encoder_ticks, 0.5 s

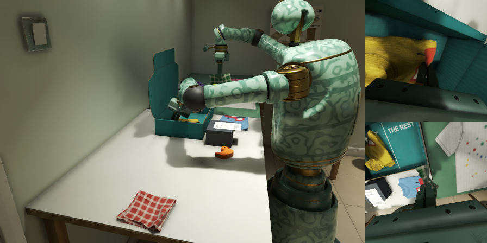R joints 130 41 -97 109 150 -115 95, 472 -172 1015, 0 -1 -100, 18 -98 1, 3. L joints 93 24 -91 92 -154 96 143, 619 103 808, 41 7 -91, 89 18 42, 4. Torso joints 210. Base. Camera 91 1106 1266, 40 -84 -37, -91 -42 0
3532,2517,944,3292,3753,741,3134,3,3106,2323,1015,3092,292,3145,3679,4,210,0,0,2048

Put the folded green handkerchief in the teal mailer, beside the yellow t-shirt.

3531,2517,944,3292,3752,741,3134,3,3111,2315,1003,3071,298,3120,3686,0,210,0,0,2048
